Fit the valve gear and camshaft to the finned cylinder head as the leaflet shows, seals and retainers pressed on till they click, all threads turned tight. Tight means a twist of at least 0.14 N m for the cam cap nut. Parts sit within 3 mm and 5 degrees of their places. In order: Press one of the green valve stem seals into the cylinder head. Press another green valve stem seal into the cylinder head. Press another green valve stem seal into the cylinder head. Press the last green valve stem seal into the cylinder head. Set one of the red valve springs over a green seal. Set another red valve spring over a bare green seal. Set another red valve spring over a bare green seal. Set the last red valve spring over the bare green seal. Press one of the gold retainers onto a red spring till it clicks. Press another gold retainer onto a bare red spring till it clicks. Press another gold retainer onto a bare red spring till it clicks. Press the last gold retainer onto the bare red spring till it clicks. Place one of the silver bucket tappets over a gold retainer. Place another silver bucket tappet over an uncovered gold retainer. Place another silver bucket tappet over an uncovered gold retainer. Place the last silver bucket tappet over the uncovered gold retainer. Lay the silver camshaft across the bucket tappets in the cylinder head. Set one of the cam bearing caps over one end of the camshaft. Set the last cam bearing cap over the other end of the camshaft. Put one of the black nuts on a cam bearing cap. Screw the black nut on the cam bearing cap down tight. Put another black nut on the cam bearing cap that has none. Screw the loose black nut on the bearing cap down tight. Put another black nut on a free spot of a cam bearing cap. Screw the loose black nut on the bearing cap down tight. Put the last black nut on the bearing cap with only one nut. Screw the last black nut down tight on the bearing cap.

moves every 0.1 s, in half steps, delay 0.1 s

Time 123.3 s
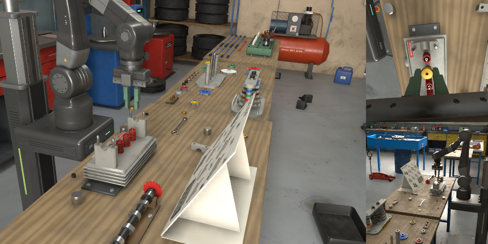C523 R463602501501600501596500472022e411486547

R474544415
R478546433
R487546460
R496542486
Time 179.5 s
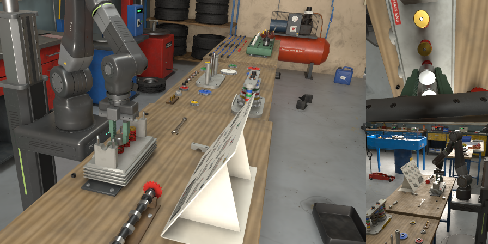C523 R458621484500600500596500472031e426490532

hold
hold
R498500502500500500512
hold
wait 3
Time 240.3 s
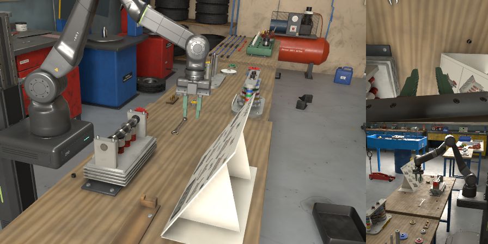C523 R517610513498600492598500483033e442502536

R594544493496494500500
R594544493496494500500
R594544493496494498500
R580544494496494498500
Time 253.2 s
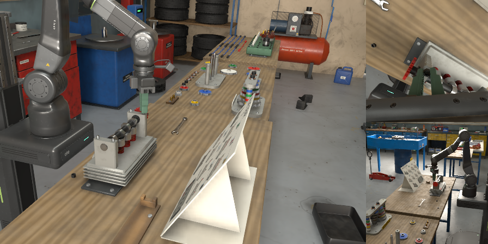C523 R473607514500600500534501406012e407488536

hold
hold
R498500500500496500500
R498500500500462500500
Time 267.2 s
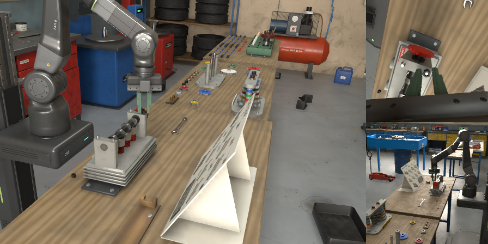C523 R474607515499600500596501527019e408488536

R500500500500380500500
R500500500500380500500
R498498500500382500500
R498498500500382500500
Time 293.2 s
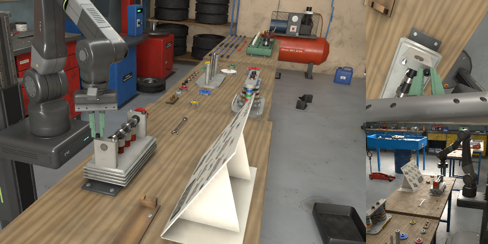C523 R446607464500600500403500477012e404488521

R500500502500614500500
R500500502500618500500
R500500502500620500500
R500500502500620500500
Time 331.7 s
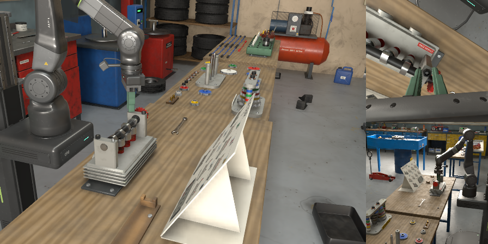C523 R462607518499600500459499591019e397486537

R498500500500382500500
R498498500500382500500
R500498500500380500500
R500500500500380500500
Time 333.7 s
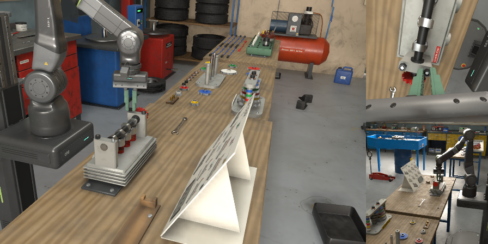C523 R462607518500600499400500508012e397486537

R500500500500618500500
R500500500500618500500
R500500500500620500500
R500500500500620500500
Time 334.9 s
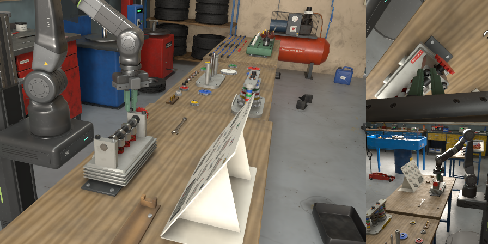C523 R462607518500600501591500542012e397486537

R500500500500618500500
R500500500500618500500
R500500500500620500500
R500500500500620500500
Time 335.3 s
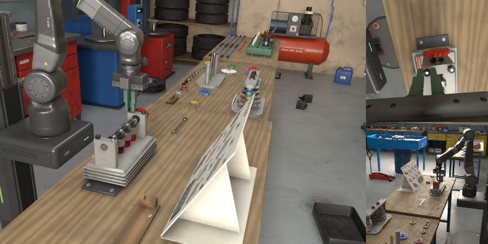C523 R462607518500600501591500458012e397486537

R500500500500612500500
R500500500500570500500
R500500500500526500500
hold
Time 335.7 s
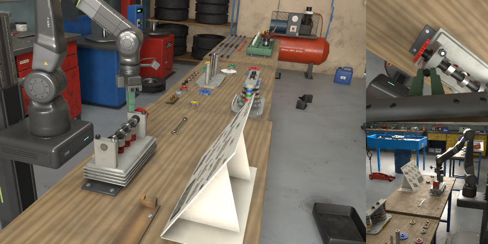C523 R462607518501600500539500408012e396486537

hold
R500500500500500500510
R500500500500500500507
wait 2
R500500500500492500500
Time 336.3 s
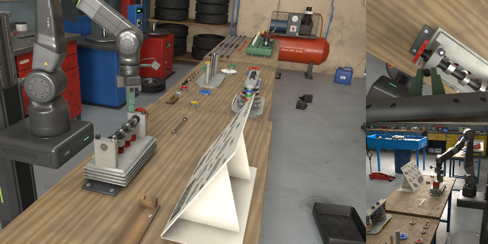C523 R462607518501600500537500407022e396486537

R498500500500452500500
R498500500500408500500
R500498500500386500500
R500498500500382500500
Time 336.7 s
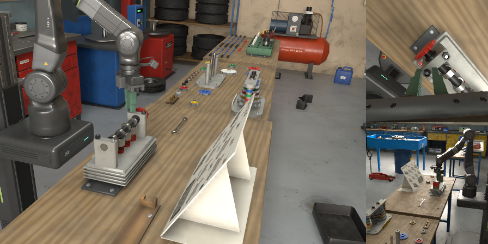C523 R462607518501600501573500432019e397486537

R500500500500380500500
R498500500500380500500
R500500500500382500500
R500500500500382500500
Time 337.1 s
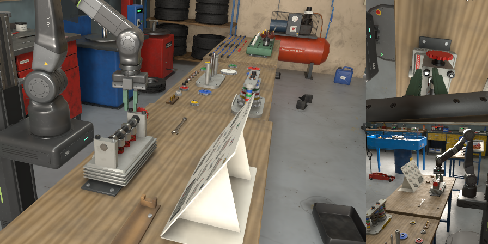C523 R462607518500600501599500513019e397486537

R500500500500380500500
R498500500500380500500
R498498500500382500500
R500498500500382500500
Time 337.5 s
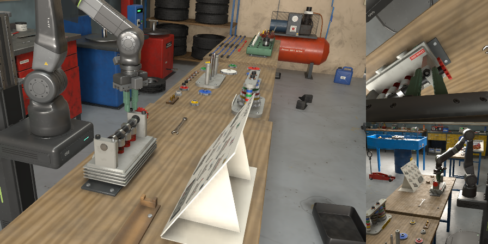C523 R462607518499600501554500584019e397486537

R500500500500380500500
R500500500500380500500
R498500500500382500500
R498500500500382500500
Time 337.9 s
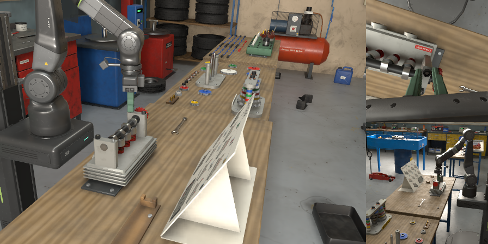C523 R462607518499600500481500598019e397486537

R498500500500380500500
R500498500500380500500
R500498500500382500500
R500500500500382500500
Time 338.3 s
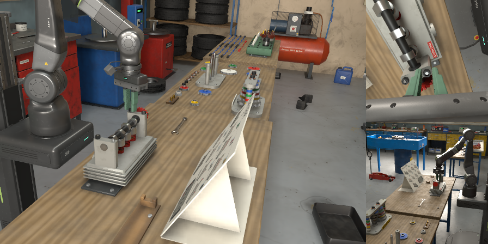C523 R462607518499600500412500548019e397486537

R498500500500380500500
R498500500500380500500
R500500500500382500500
R500500500500390500481
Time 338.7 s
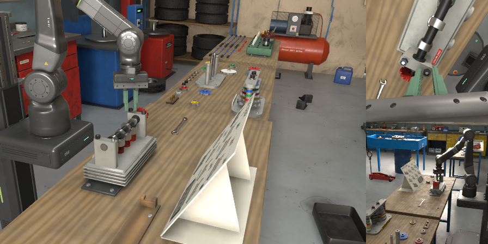C523 R462607518500600499407499464019e397486537

R500500500500430500500
R500500500500472500500
hold
R500500500500508500500
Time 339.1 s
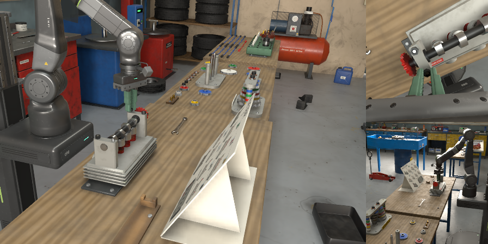C523 R462607518500600499438499421013e397486537

R500500500500550498500
R500500500500594498500
R500500500500616500500
R500500500500618500500
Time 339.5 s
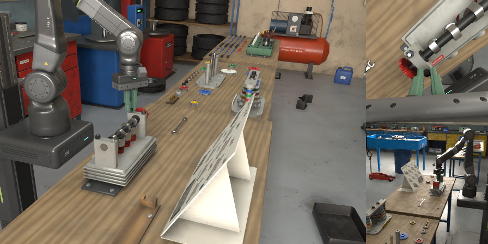C523 R462607518500600499410500457012e397486537

R500500500500618500500
R500500500500618500500
R500500500500620500500
R500500500500620500500
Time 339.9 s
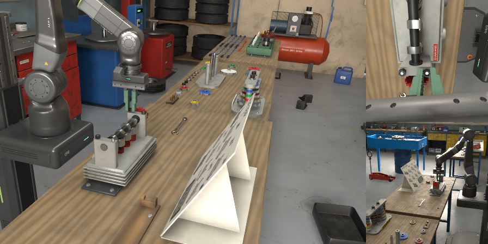C523 R462607518499600499409500541012e397486537

R500500500500620500500
R500500500500618500500
R500500500500618500500
R500500500500620500500
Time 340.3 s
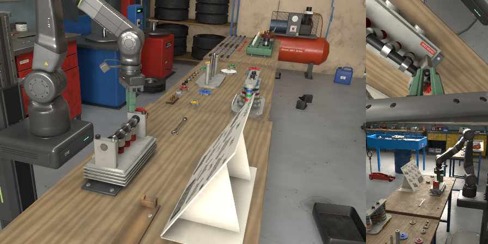C523 R462607518499600500462500593012e397486537

R500500500500620500500
R500500500500620500500
R500500500500620500500
R500500500500618500500
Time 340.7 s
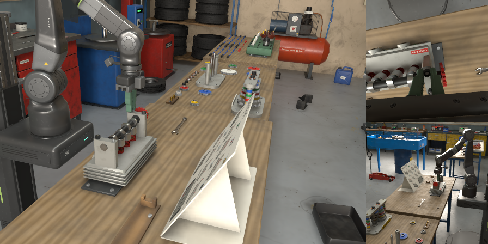C523 R462607518499600501557500582012e397486537

R500500500500618500500
R500500500500620500500
R500500500500620500500
R500500500500618500500
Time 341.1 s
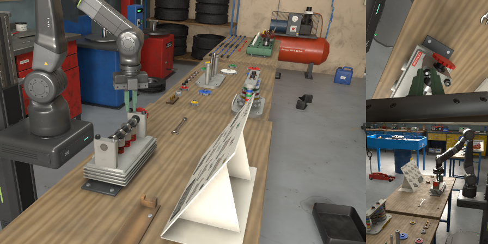C523 R462607518500600501598500520012e397486537

R500500500500618500500
R500500500500620500500
R500500500500620500500
R500500500500612500500
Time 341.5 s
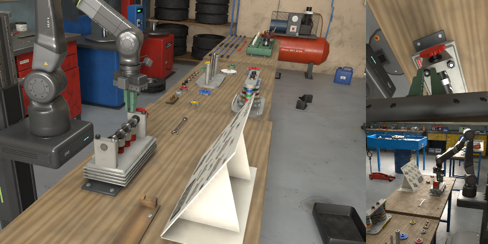C523 R462608518501600501571500430012e397486537

R500500500500570500500
R500500500500526500500
hold
hold
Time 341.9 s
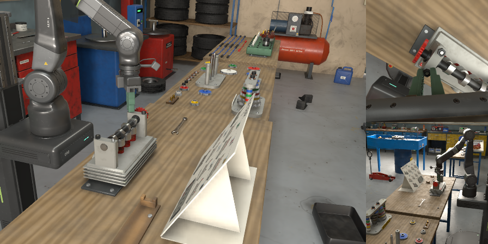C523 R462608518501600500536500407012e397486537

R500500500500500500510
R500500500500500500507
hold
hold
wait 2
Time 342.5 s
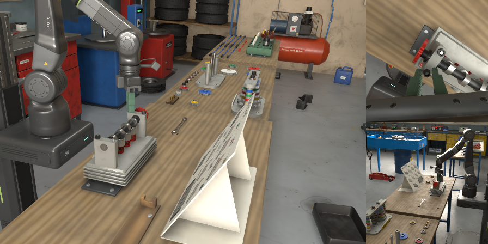C523 R462608518501600500536500407019e397486537

R498498500500492500500
R498498500500452500500
R500500500500408500500
R500500500500386500500
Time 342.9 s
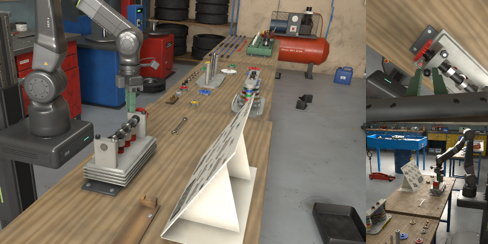C523 R462607518501600500557500418019e396486537

R500500500500382500500
R500500500500380500500
R500500500500380500500
R498500500500382500500
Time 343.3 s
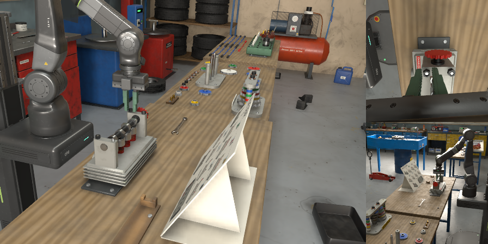C523 R462608518500600501600500501019e397486537

R498500500500382500500
R500498500500380500500
R500498500500380500500
R500500500500382500500
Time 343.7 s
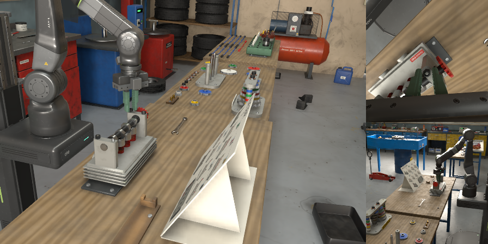C523 R462607518499600501563500577019e397486537

R498500500500382500500
R498500500500380500500
R498500500500380500500
R500500500500382500500
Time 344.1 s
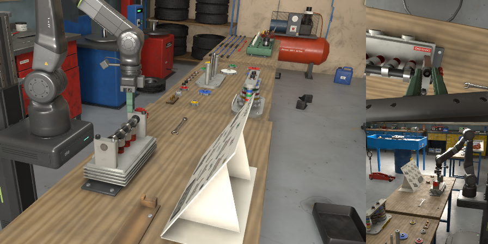C523 R462608518499600500481500598019e397486537

R500500500500382500500
R500498500500380500500
R498498500500380500500
R500500500500382500500
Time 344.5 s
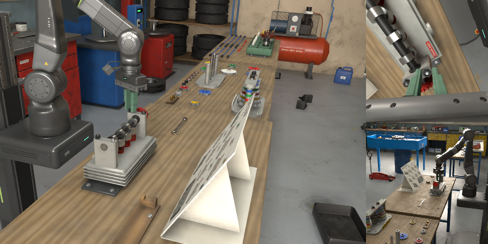C523 R462607518499600500419500558019e397486537

R500500500500382500500
R500500500500382500500
R498500500500380500500
R498500500500380500500
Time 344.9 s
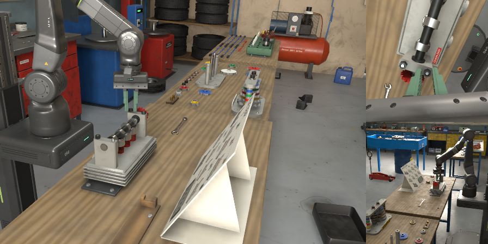C523 R462608518500600499403500476019e397486537

R500498500500390500481
R500498500500430500500
R500500500500472500500
hold
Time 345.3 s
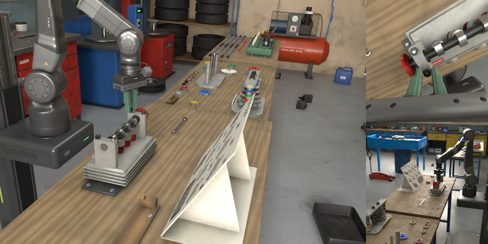C523 R462607518500600499437499422013e397486537

hold
hold
R500500500500510500500
R500500500500550500500
R498500500500592500500
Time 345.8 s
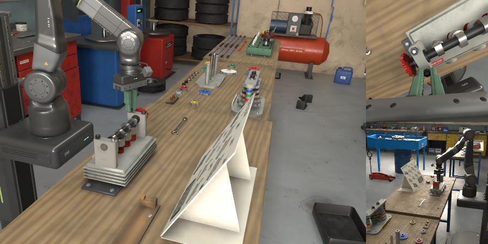C523 R462607518500600499432499426012e397486537

R500500500500614500500
R500500500500618500500
R500500500500618500500
R500500500500618500500
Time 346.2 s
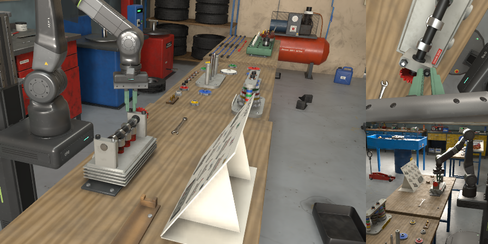C523 R462607518499600499401499488012e397486537

R500500502500620500500
R500500502500620500500
R500500502500620500500
R500500500500618500500
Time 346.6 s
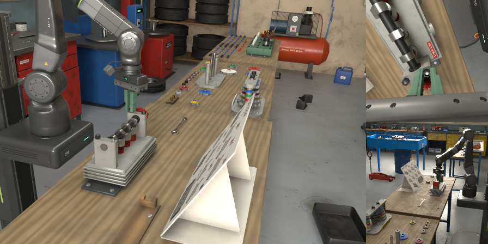C523 R462608518499600500427499569012e397486537

R500500500500618500500
R500500500500620500500
R500500500500620500500
R500500500500618500500
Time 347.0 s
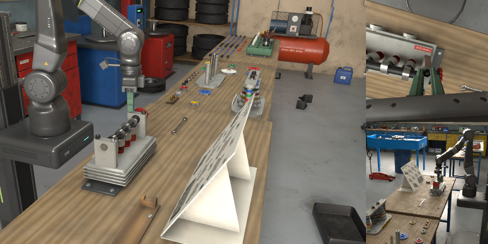C523 R462608518499600501506499600012e398486537

R500500500500618500500
R500500500500620500500
R500500500500620500500
R500500500500618500500
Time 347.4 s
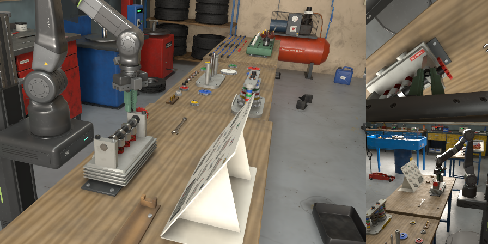C523 R462608518500600501586499550012e397486537

R500500500500618500500
R500500500500618500500
R500500500500620500500
R500500500500620500500
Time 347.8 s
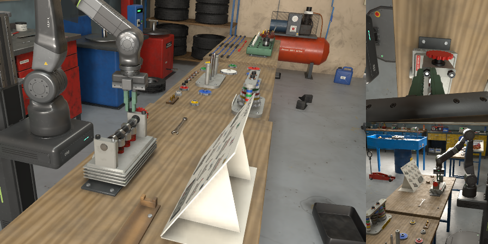C523 R462608518501600501597499477012e397486537

R500500500500618500500
R500500500500610500500
R500500500500572500500
hold
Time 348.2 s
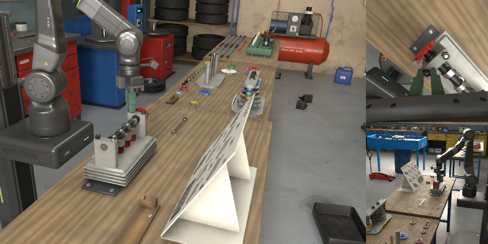C523 R462608518501600500547500412012e397486537

hold
hold
R500500500500500500510
R500500500500500500507
hold
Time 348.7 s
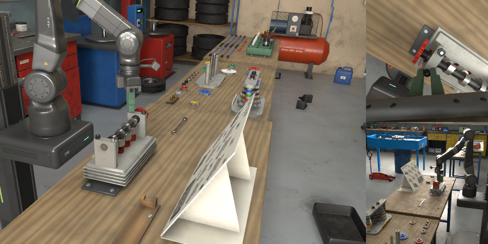C523 R462608518501600500536499407016e397486537

hold
R498500500500474500500
R498500500500428500500
R500500500500394500500
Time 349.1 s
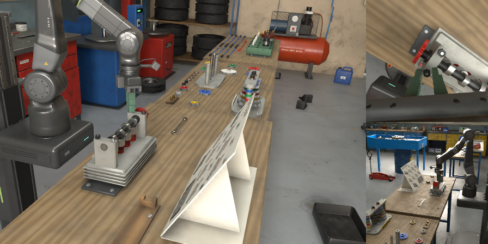C523 R462608518501600500542499409019e397486537

R500500500500382500500
R500500500500382500500
R498500500500382500500
R498500500500380500500
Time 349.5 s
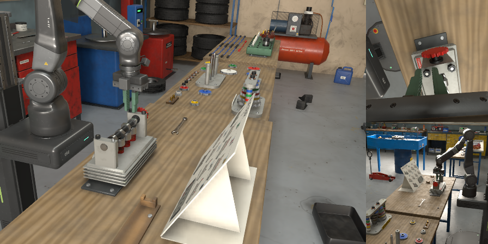C523 R462608518501600501598499479019e397486537

R498498500500380500500
R500498500500382500500
R500500500500382500500
R500500500500380500500
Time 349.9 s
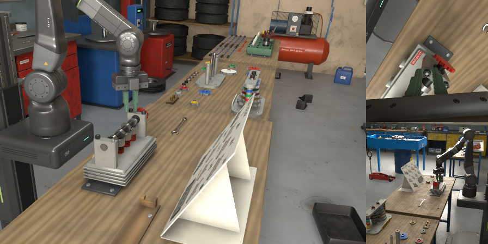C523 R462608518500600501585499553019e397486537

R500500500500380500500
R498500500498382500500
R498500500498382500500
R500498500500380500500
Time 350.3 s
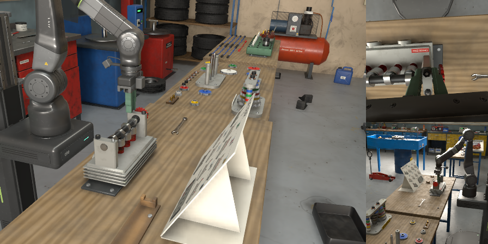C523 R462608518499600500514500599019e398486537

R500498500500380500500
R500500500500382500500
R498500500500382500500
R498500500500382500500
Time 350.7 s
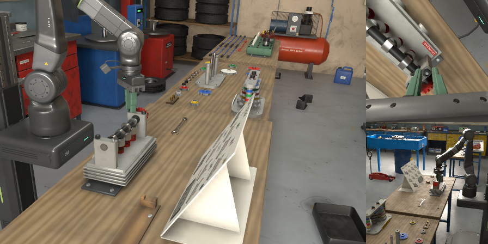C523 R462608518499600500433500575019e398486537

R498500500500380500500
R500500500500380500500
R500500500500382500500
R500498500500382500500
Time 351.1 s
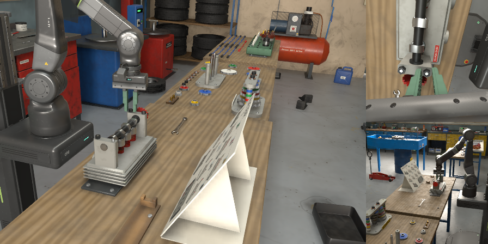C523 R462608518500600499401500486019e397486537

R500498500500380500500
R500500500500406500481
R498500500500454500500
R498500500
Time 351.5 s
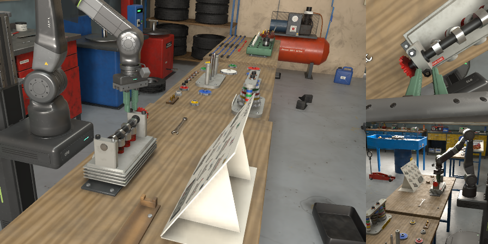C523 R462608518500600499436499423017e397486537

hold
hold
R500498500500500500500
R500498500500524500500
R500500500500568500500
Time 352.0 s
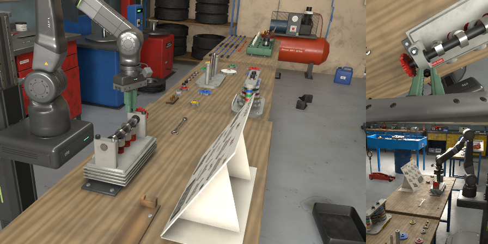C523 R462608518500600499436499423012e397486537

R500500500500602500500
R500500500500612500500
R500500500500612500500
R500500500500612500500
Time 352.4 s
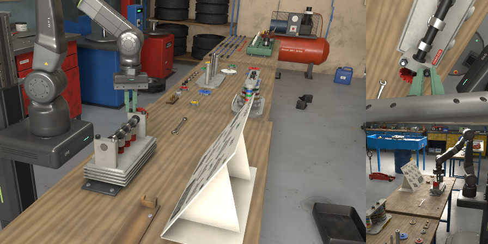C523 R462608518500600499401499485012e397486537

R500500500500614500500
R500500500500614500500
R500500500500614500500
R500500500500612500500
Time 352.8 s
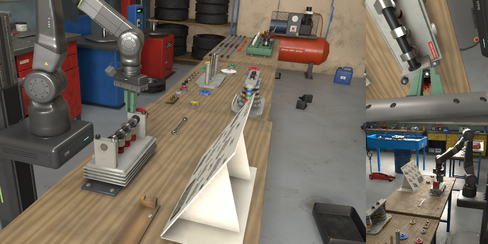C523 R462608518499600500429499570012e398486537

R500500500500612500500
R500500500500614500500
R500500500500614500500
R500500500500612500500
